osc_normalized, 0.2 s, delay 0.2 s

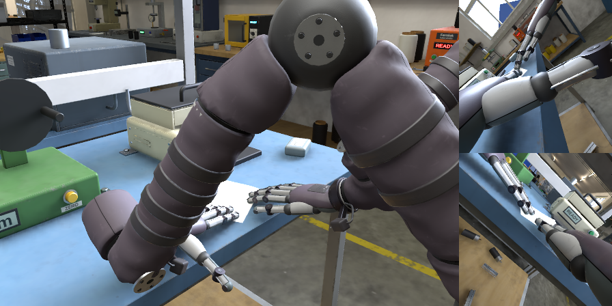R 473 191 831, 29 5 -95, 86 42 29, 32, tips 62 118 83, 27 159 109, 4 171 115, -18 161 111, -41 136 96. L 479 407 822, 23 -19 -95, -45 85 -28, 114, tips 138 6 31, 26 -166 101, 2 -177 108, -19 -165 106, -41 -135 98. Camera -102 598 1300, 85 -38 -37, -41 -91 0

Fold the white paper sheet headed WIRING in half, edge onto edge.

[0.002, 0.002, 0.053, 0.001, -0.009, -0.002, 0.71, 0.000, 0.000, 0.000, 0.000, 0.000, 0.000, 0.001, 0.000, 0.007, 0.000, 0.000, 0.000, 0.000, 0.000, 0.000, 0.005, -0.005, 0.052, -0.018, -0.011, 0.010, -1.00, 0.000, 0.000, 0.000, 0.000, 0.000, 0.000, 0.000, 0.000, 0.000, 0.000, 0.000, 0.000, 0.000, 0.000, 0.000]
